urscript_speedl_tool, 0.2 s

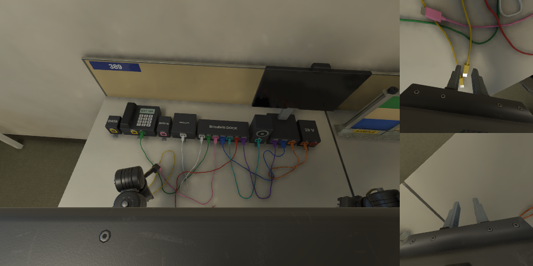R 530 754 81, -1 100 0, -91 0 42, 30. L -217 777 162, 0 100 0, 56 0 -83, 26. Base. Head 0 60. Camera 829, 0 87 50, 100 0 0

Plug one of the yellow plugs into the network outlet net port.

speedl(in_tool([0.003, -0.002, 0.000, 0.00, 0.00, 0.00]), a=5) # right
rq_move(184) # right
speedl(in_tool([0.000, 0.000, 0.000, 0.00, 0.00, 0.00]), a=5) # left
rq_move(196) # left
set_base([0.000, 0.000, 0.18])
set_head([0.00, 0.00])
